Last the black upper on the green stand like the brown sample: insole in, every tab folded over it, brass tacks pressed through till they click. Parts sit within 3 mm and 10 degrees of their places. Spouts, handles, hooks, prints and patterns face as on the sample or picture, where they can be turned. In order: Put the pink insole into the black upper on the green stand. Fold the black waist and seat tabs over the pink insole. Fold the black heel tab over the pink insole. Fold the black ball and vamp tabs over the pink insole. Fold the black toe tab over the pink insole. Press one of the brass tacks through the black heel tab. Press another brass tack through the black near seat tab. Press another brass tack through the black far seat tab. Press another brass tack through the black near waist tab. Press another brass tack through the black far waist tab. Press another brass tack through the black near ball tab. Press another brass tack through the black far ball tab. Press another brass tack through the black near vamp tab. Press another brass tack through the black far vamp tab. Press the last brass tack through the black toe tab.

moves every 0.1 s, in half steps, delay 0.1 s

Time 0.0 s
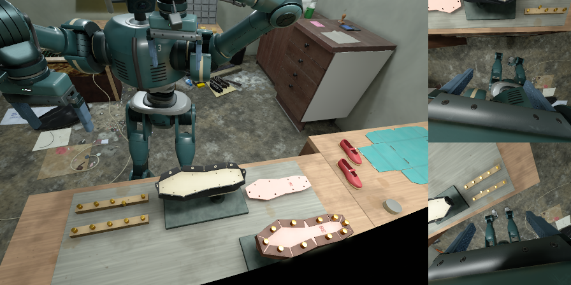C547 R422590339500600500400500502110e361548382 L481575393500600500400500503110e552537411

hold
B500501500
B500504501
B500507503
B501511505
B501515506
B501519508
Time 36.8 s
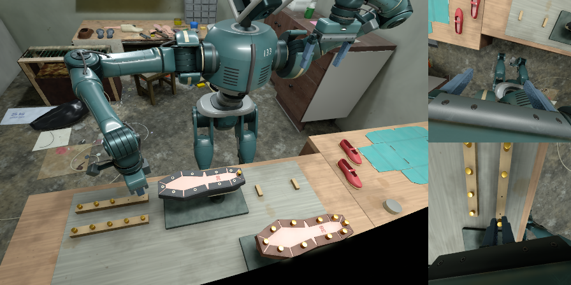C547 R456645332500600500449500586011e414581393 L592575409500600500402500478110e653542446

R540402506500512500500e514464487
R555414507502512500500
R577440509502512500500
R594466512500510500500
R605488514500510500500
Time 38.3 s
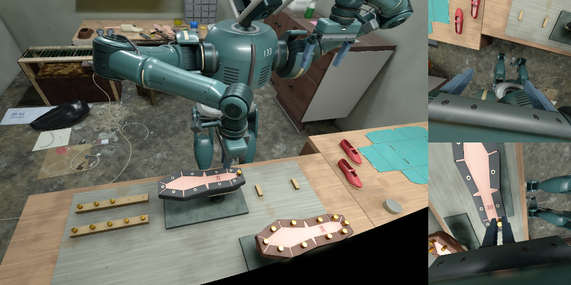C547 R521621341500600500476500597011e450559367 L592575409501600500402500478110e653542446

hold
R500500500
hold
hold
R500510500
R500518500
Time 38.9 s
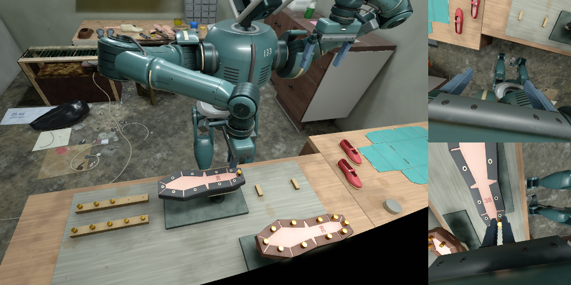C547 R524621342500600500477500597011e453559366 L592575409500600500402500478110e653542446

R500520500
R500516500
R500518500e502498500
R500524500e502502498
R500526500
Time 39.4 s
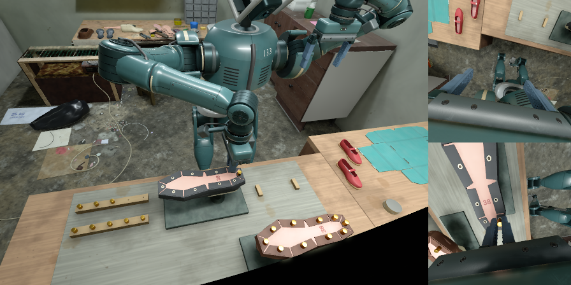C547 R524626341500600500477500597011e453561366 L592575409500600500402500478110e653542446

R500528500
R500524500
hold
R500510500
R500504500
R500502500
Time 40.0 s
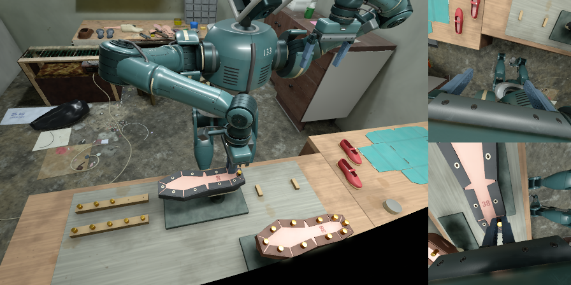C547 R524628342500600499477501597011e453561365 L592575409500600500402500478110e653542446

hold
hold
R500502500500500500512
hold
R500500500
hold
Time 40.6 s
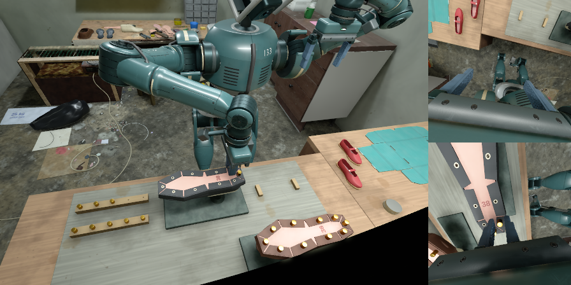C547 R524628342500600500477500597023e453562365 L592575409500600500402500478110e653542446

R498490498
R493476497
R471472487
R433482473
R405494462
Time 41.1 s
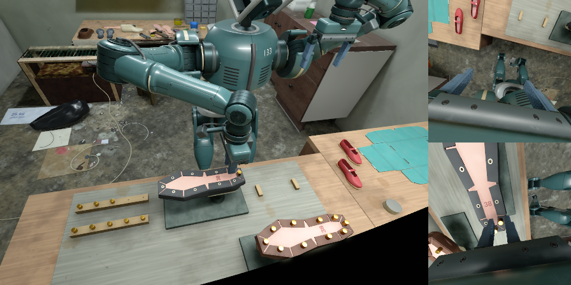C547 R521624341500600499477501597023e451561366 L592575409500600500402500478110e653542446

R396500458e437516531
R396500458e443514532
R396498458e447516533
R394500458e453520530
R396500458e460520526
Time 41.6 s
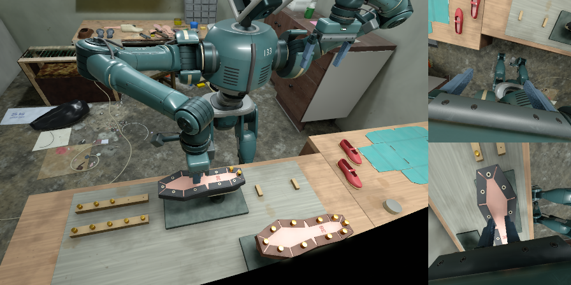C547 R496624330501600500477500597023e435565374 L592575409500600500402500478110e653542446

R396502458e466520523
R398508457e473516520
R407528462
R427560470
R447588478500500502500
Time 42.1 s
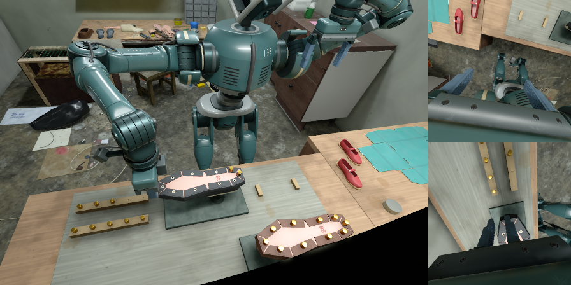C547 R470626319501600500477500597023e426570380 L592575409500600500402500478110e653542446

R464600483
R475590489
R482568493
R489540496
hold
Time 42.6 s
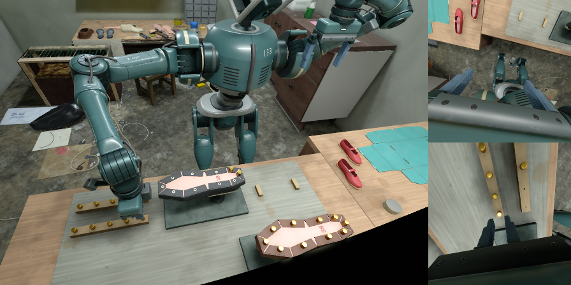C547 R460648315500600500477500597023e425578379 L592575409500600500402500478110e653542446

hold
hold
hold
hold
R502514500
R502528500
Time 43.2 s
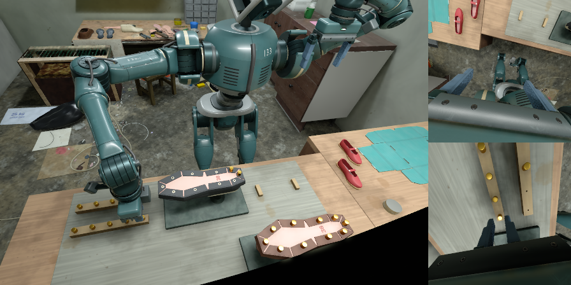C547 R460650314500600500477500597023e425579379 L592575409500600500402500478110e653542446

R500532500
R500526500
R500518500
R500510500
R500504500
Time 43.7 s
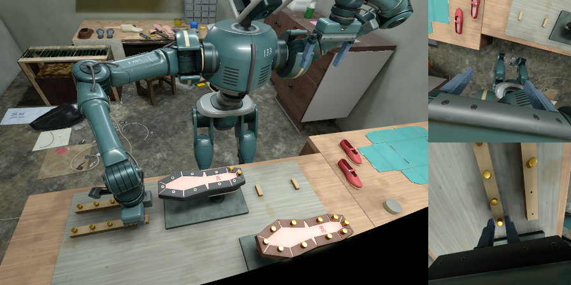C547 R460656314500600500477500597023e425581378 L592575409500600500402500478110e653542446

hold
R500500500500500500478
hold
hold
hold
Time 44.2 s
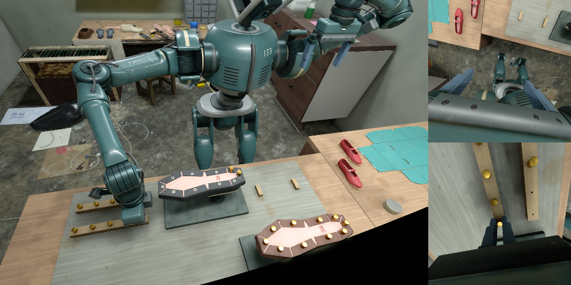C547 R460657314500600500477500597012e425581378 L592575409500600500402500478110e653542446

R500498500
R500484500e500486502
R500466500
R504438501
R509416502
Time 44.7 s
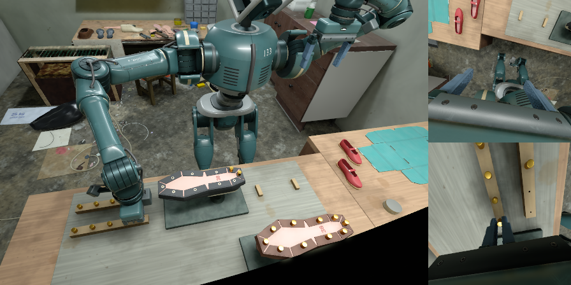C547 R460653314500600500477500597011e425579379 L592575409500600500402500478110e653542446

R515400503
R522396506
R539402511
R554414516
R575440520e526464487
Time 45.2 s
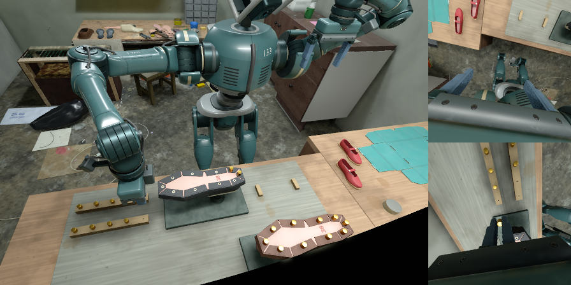C547 R466627316500600500477500597011e425572380 L592575409501600500402500478110e653542446

R593466524
R603488526
R606496528
R606502528
R606502528e553480469
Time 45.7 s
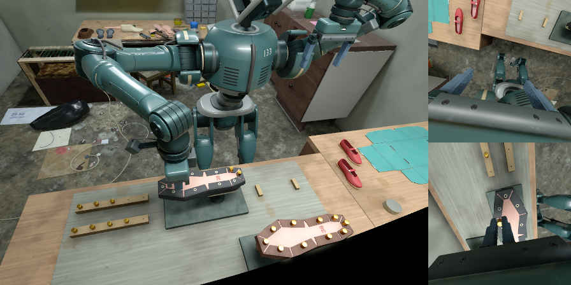C547 R491620323499600500477500597011e434565375 L592575409501600500402500478110e653542446

R606502528e559478470
R604500528e564480471
R601500527
R595500524
R573502518
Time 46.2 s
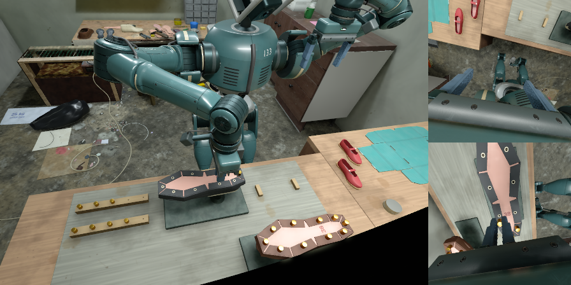C547 R517621330499600500477500597011e450561367 L592575409501600500402500478110e653542446

R547502511
R522500506500502498500
hold
hold
hold
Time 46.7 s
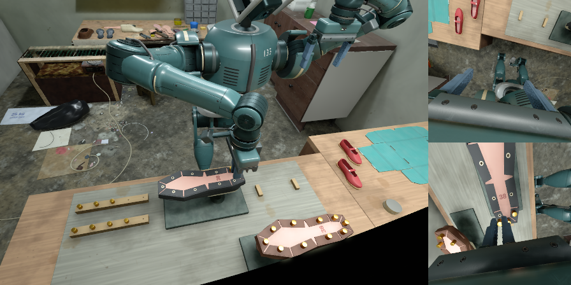C547 R526621333500600500478500598011e458560364 L592575409501600500402500478110e653542446

hold
R498508498
R498516498
R498520500
R500518500
R500520500
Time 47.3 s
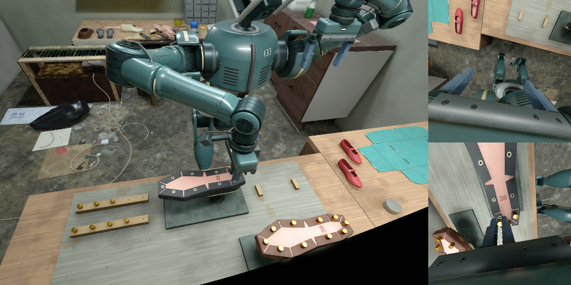C547 R526623333500600500478500598011e457561364 L592575409500600500402500478110e653542446

R500524500
R500528500
R500530500
R498528500
hold
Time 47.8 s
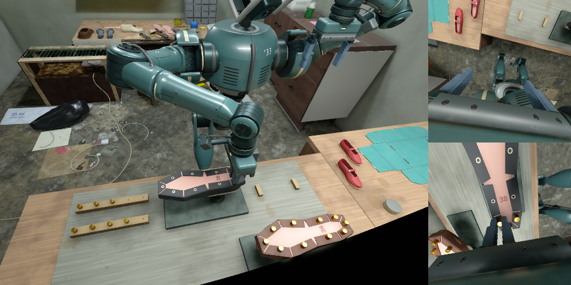C547 R526627333501600499478501598011e457563363 L592575409501600500402500478110e653542446

R498516500
R498506500
R500504500
hold
hold
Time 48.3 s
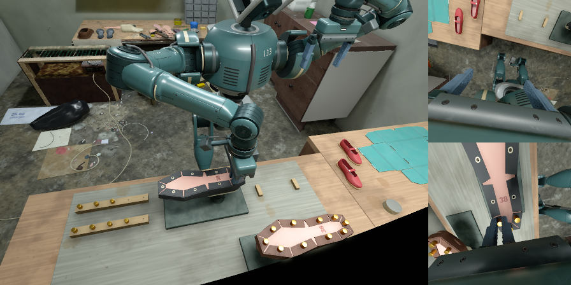C547 R526628333500600500478501598011e457563363 L592575409500600500402500478110e653542446

R500504500500500500512
hold
hold
hold
R496490499
R489476498e495484507
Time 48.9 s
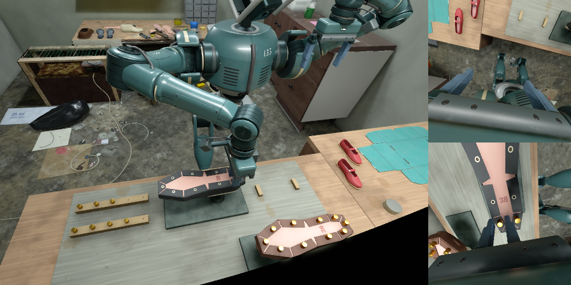C547 R526628333500600500478501598023e457563363 L592575409500600500402500478110e653542446

R464472491
R427482480
R397494474
R386500470
R384500470e433514534
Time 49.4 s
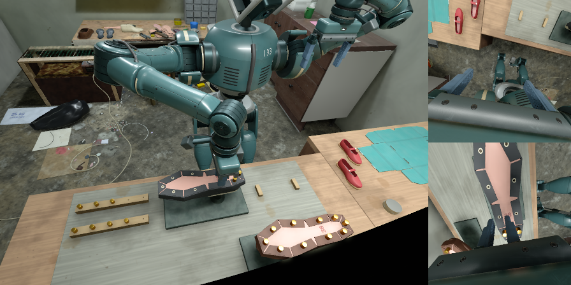C547 R512624329501600500478501598023e447563367 L592575409500600500402500478110e653542446

R384500470500500502500e440510537
R386500472
R386500472
R388504469
R388516471
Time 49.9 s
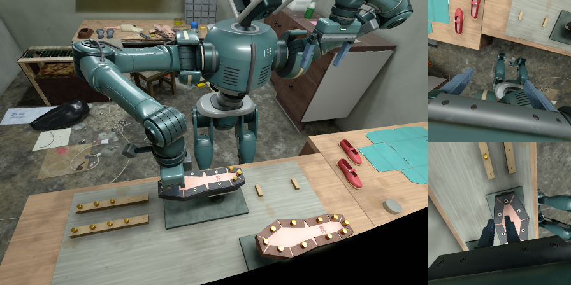C547 R486624322500600500478500598023e431567376 L592575409500600500402500478110e653542446

R399540473
R414568477
R427586480
R431592483e490530502
R442580485e494522501
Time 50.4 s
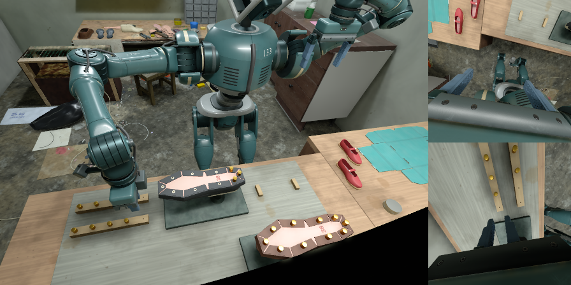C547 R458636314500600500478500598023e424575381 L592575409500600500402500478110e653542446

R457560488
R476536493
R489516498
hold
hold
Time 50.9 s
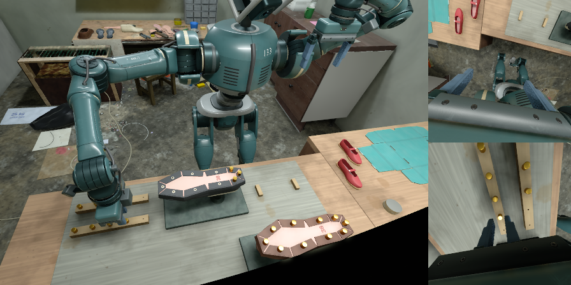C547 R448650312500600500478500598023e423579381 L592575409501600500402500478110e653542446

hold
hold
R500514500
R500528500
R500532500
R502526500
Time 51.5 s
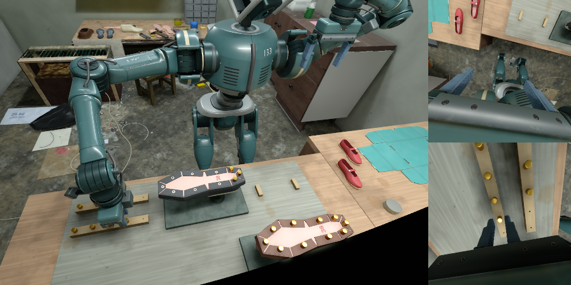C547 R448653312500600500478500598023e423580381 L592575409500600500402500478110e653542446

R500518500
R500510500
hold
hold
R500500500500500500478
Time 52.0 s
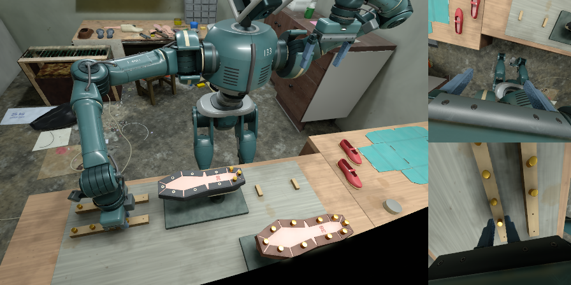C547 R448657312500600500478500598023e423582380 L592575409500600500402500478110e653542446

hold
hold
hold
R500498500
R500484500
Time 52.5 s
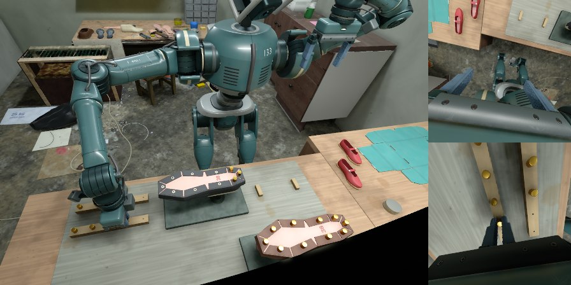C547 R448657312500600500478500598011e423582380 L592575409500600500402500478110e653542446

R502462502
R511432504
R522412510
R540402516e500464508
R556404523
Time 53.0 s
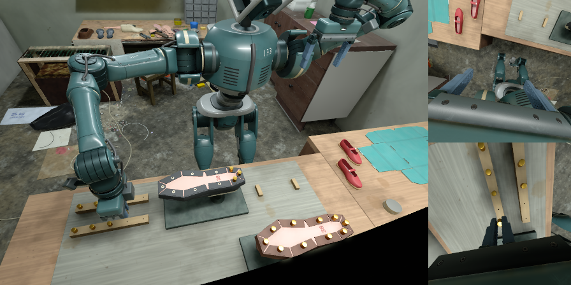C547 R452642313500600499478501598011e422578382 L592575409500600500402500478110e653542446

R567408527
R576420532
R587440536
R598462540e524472485
R604484542e529474480
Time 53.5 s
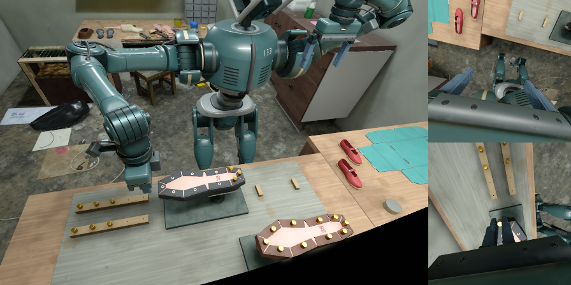C547 R471621322500600499478501598011e424570382 L592575409501600500402500478110e653542446

R607496544e534478475
R609502545e539480472
R609502545e547480468
R604502542e551476469
R598502540
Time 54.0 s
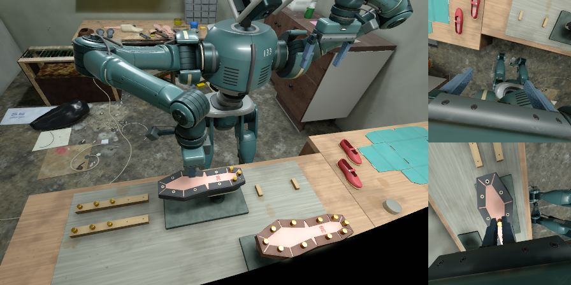C547 R496620332500600499478500598011e434564375 L592575409501600500402500478110e653542446

R576500532
R551500520
R524500509
hold
R500500500
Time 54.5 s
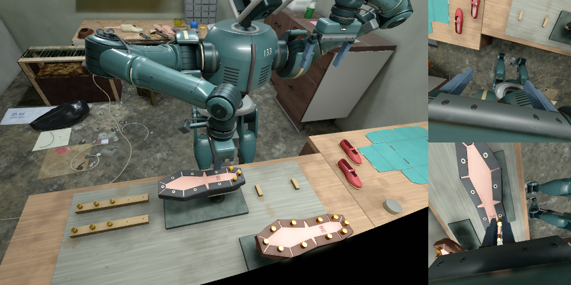C547 R513621339500600500478500598011e444560370 L592575409501600500402500478110e653542446

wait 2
R500508500
R500516500
R500520502
R500518500
R500520500
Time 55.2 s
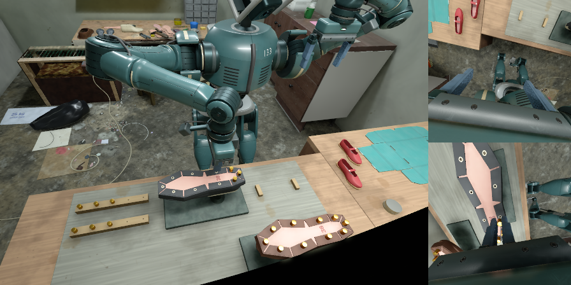C547 R513623340500600500478500598011e444561370 L592575409500600500402500478110e653542446

R498524500
R498526500
R500528500
R500526500
hold
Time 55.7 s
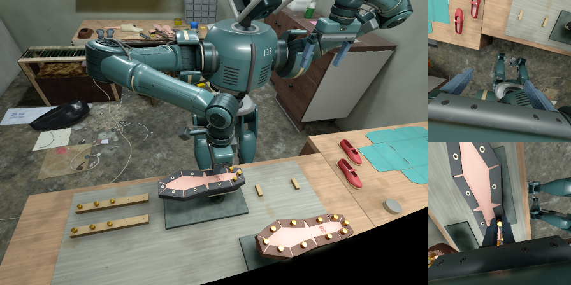C547 R513627340500600499478501598011e444563369 L592575409500600500402500478110e653542446

R500512500
R500504500
R500502500
hold
hold
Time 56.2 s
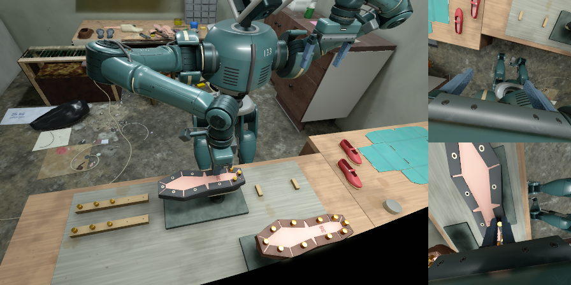C547 R513628339500600500478500598011e444563369 L592575409500600500402500478110e653542446

R500502500500500500512
hold
hold
hold
R500496500
R494484499
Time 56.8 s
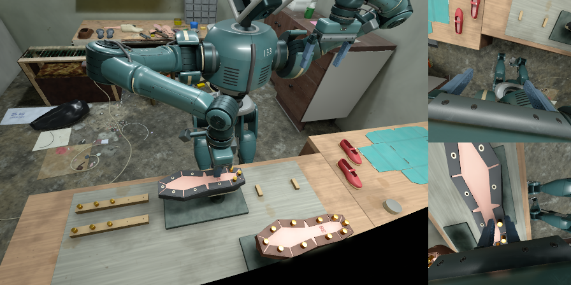C547 R513628340500600500478500598023e444563369 L592575409500600500402500478110e653542446

R483470497
R447476492
R412490487e438510539
R389498484e428518549
R385500484e431526551
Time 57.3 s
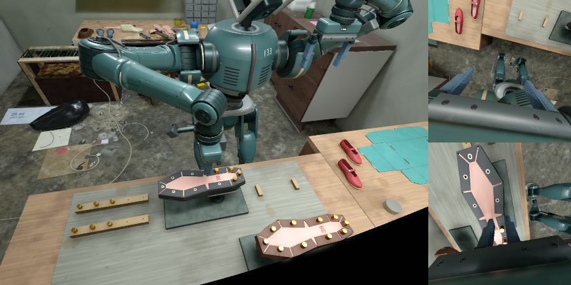C547 R503624338500600500478500598023e436564374 L593575409500600500402500478110e653542446

R385500484e437528551
R387500484e445528550
R386504482e453526548
R388512482
R393532485
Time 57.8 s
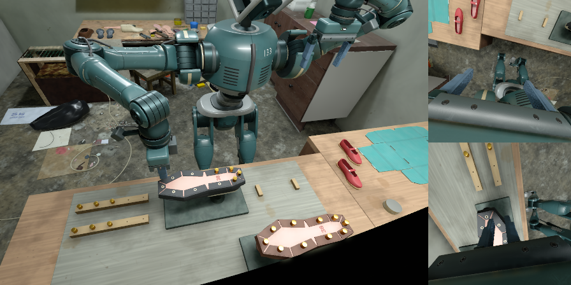C547 R476623334501600500478500598023e420571387 L592575409500600500402500478110e653542446

R402552487
R407568486
R411574485
R416574486
R420570488
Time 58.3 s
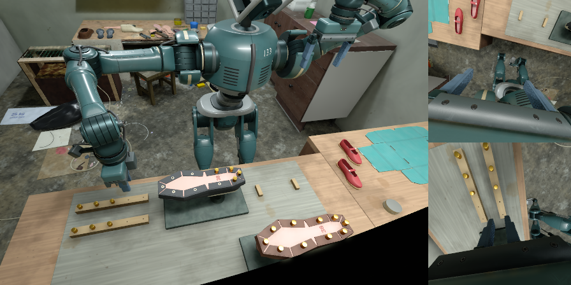C547 R448637329501600500478500598023e412580396 L592575409500600500402500478110e653542446

R437556490
R456538495
R479518498
R492506500
hold
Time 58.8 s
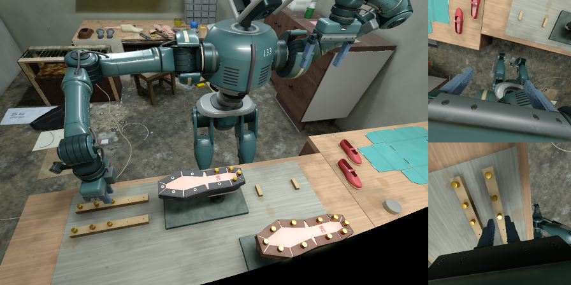C547 R433650327501600500478500598023e411583398 L592575409500600500402500478110e653542446

hold
hold
R502512500
R502526498
R500532498
R500526500
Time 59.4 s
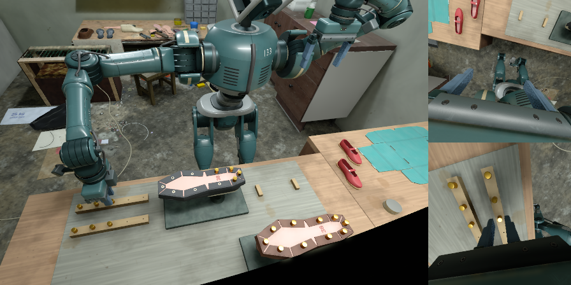C547 R433653327500600500478500598023e411584398 L592575409500600500402500478110e653542446

R500518500
R500510500
hold
hold
R500500500500500500478
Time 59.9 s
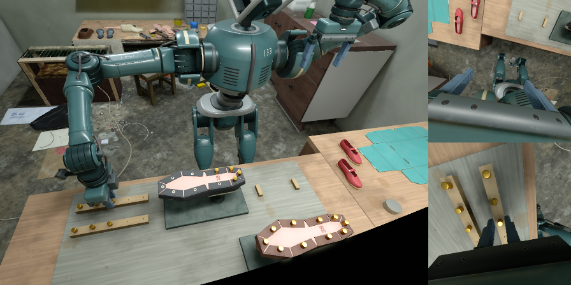C547 R433656327500600500478500598023e411584397 L592575409500600500402500478110e653542446

hold
hold
hold
R500498500
R500484500
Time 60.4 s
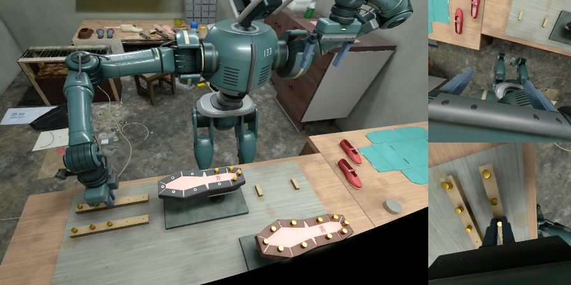C547 R433656327500600500478500598011e411584397 L592575409500600500402500478110e653542446

R502464500
R515438501
R531420502
R555416501
R576422501e516468476
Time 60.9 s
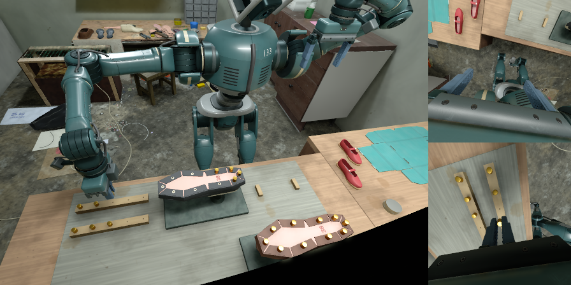C547 R436645327500600499478501598011e411583398 L592575409501600500402500478110e653542446

R586424501
R586428503
R590436502
R596444501
R604462501
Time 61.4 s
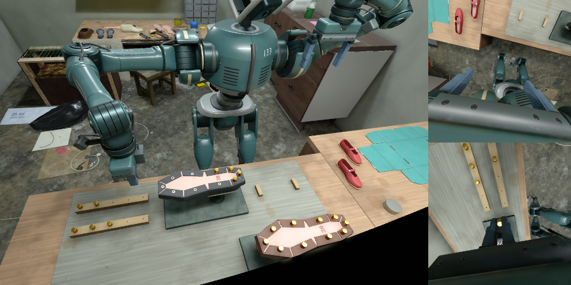C547 R460624328500600500478500598011e416575391 L592575409501600500402500478110e653542446

R611478502
R613492502e553468451
R613498502e560466451
R613502502
R613502502
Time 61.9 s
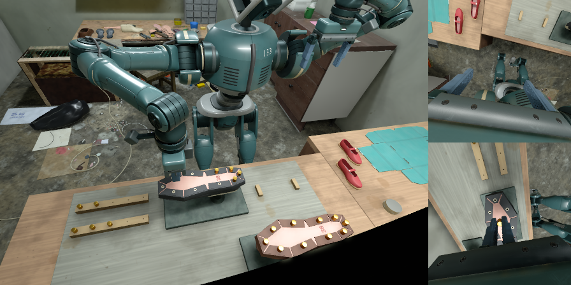C547 R488620329499600500478500598011e429566378 L592575409501600500402500478110e653542446

R611502502
R600502502
R578500503
R551500500
R526500499
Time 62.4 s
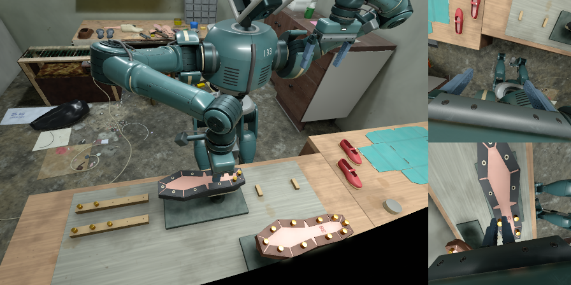C547 R513621329500600500478500598011e447563367 L592575409501600500402500478110e653542446

hold
hold
hold
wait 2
R498508500
R496516503
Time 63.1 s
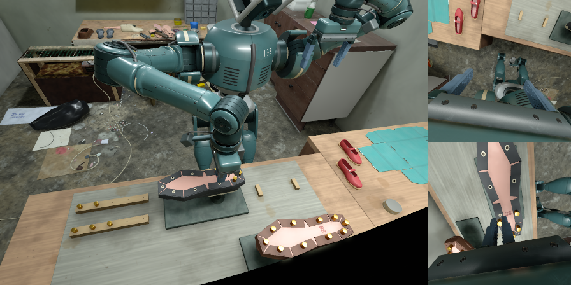C547 R515621329500600500478500598011e449563366 L592575409500600500402500478110e653542446

R498520502
R500516500e500500500
R500518500
R500522500
R500528500
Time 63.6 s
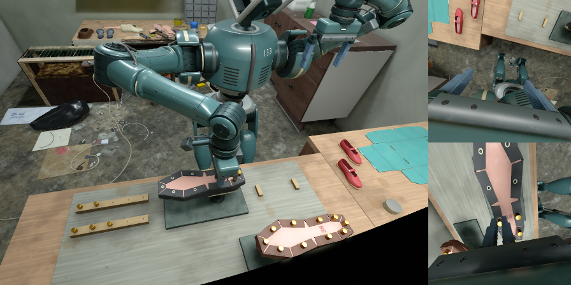C547 R515625330500600499478501598011e449563366 L592575409500600500402500478110e653542446

R498530500
R498526500
hold
R498514500
R498504500
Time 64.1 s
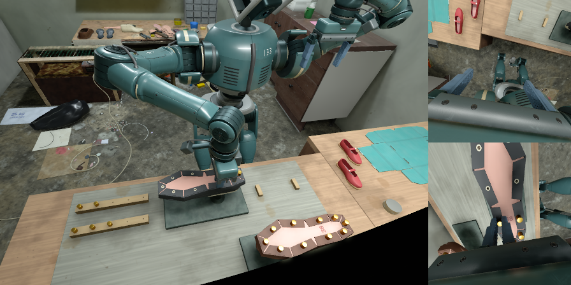C547 R515628330501600499478501598011e449565366 L592575409500600500402500478110e653542446

R498502500
hold
hold
R498502500502500500512
hold
